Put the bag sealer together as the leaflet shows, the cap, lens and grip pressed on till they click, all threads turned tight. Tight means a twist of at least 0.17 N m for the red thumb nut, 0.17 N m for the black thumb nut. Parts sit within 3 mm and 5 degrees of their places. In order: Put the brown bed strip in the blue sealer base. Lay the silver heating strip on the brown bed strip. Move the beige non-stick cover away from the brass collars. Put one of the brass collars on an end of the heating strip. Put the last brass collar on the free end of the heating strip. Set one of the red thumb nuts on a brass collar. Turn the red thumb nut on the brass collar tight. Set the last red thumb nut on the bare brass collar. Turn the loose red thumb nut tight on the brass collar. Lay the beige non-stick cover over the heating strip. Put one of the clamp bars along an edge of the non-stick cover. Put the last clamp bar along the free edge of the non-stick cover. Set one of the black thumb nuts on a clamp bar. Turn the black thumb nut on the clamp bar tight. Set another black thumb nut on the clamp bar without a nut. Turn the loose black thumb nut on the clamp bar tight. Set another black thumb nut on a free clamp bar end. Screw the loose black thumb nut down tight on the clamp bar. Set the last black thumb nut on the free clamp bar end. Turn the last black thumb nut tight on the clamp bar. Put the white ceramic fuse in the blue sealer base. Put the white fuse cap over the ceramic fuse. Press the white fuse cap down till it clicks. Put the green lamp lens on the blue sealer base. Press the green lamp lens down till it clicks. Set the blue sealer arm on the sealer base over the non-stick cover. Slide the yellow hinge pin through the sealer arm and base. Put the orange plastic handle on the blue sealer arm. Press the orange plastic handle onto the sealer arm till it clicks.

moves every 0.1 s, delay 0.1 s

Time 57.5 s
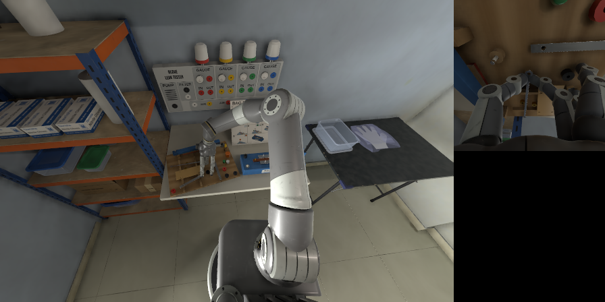C552 R465701389478597495523500403000t500486675i530597675m500509677r470605671e542571347

R500498500i500498501r500493504
R500496501r500492504
R500495500i500498501m500480489r500494503
R500493500r500495502
R500490500r500495502
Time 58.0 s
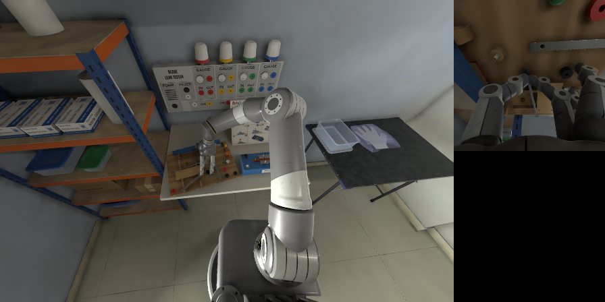C552 R465698388478597495523501403000t500488674i530595676m500505676r470598675e542569346

R500486500
R500485500
R500489500
R500493500t500511495i500496502m500483491r500496502
R500496500t500505498i500491503m500492496r500491504
